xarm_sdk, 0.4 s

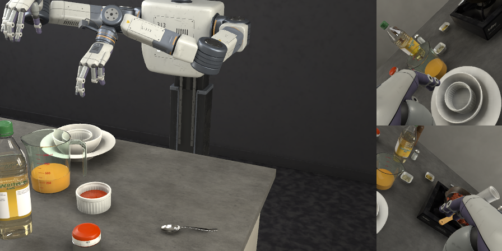R 590 -306 350, 0 0 -100, 100 0 0, 96, tips 15 -12 123, 21 106 124, 4 106 125, -13 107 122, -28 104 102. L 567 -103 202, 0 0 -100, -99 10 0, 96, tips 15 12 123, 24 -105 124, 6 -106 126, -10 -40 66, -22 -39 59. Camera 1909 667 714, -88 -29 -38, -33 94 4
right.set_servo_cartesian([589.9, -305.6, 349.8, 180.0, 0.0, 90.0])
right.set_gripper_position(850)
right.move_thumb(14.9, -12.0, 123.1)
right.move_index(21.1, 105.6, 124.2)
right.move_middle(3.9, 106.3, 125.3)
right.move_ring(-12.6, 106.7, 121.6)
right.move_little(-28.1, 104.3, 102.2)
left.set_servo_cartesian([566.8, -103.1, 201.5, -179.8, 0.1, -95.9])
left.set_gripper_position(850)
left.move_thumb(14.8, 12.2, 122.9)
left.move_index(24.1, -105.5, 124.4)
left.move_middle(6.5, -106.0, 125.6)
left.move_ring(-10.2, -40.1, 66.0)
left.move_little(-21.7, -38.5, 59.3)

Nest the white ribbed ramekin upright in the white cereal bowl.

right.set_servo_cartesian([590.1, -305.2, 349.8, 180.0, 0.0, 90.0])
left.set_servo_cartesian([565.7, -102.6, 202.1, -180.1, 0.1, -95.9])
left.set_gripper_position(849)
left.move_thumb(14.9, 12.2, 122.9)
left.move_index(24.1, -105.9, 124.3)
left.move_middle(6.5, -106.2, 125.5)
left.move_ring(-10.3, -40.0, 66.1)
left.move_little(-21.1, -38.7, 58.8)
